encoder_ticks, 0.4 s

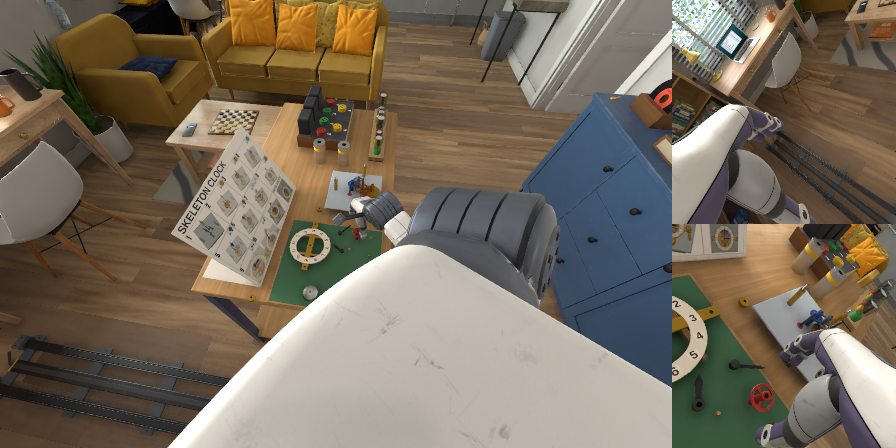R joints -28 16 27 117 10 -62 26, 332 -469 94, 0 0 -100, 79 -61 0, 80, tips 15 0 124, 24 95 126, 6 96 125, -9 40 66, -21 39 59. L joints 95 43 -68 113 68 -97 64, 540 151 522, 0 0 -100, -100 0 0, 96, tips 15 12 123, 21 -106 124, 4 -106 125, -13 -107 122, -28 -104 102. Torso joints 867. Base. Head -52 55. Camera 95 -56 767, 36 -45 -82, -78 -62 0
1730,2227,2350,3381,2162,1338,2339,80,15,0,124,24,95,126,6,96,125,-9,40,66,-21,39,59,3125,2537,1274,3330,2823,939,2774,96,15,12,123,21,-106,124,4,-106,125,-13,-107,122,-28,-104,102,867,0,0,2048,1461,2673

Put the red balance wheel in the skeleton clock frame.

1703,2266,2339,3353,2230,1399,2282,50,15,13,125,24,77,125,6,78,125,-9,40,66,-21,39,59,3124,2538,1274,3330,2823,940,2773,96,15,12,123,21,-106,124,4,-106,125,-13,-107,122,-28,-104,102,867,0,0,2048,1461,2673
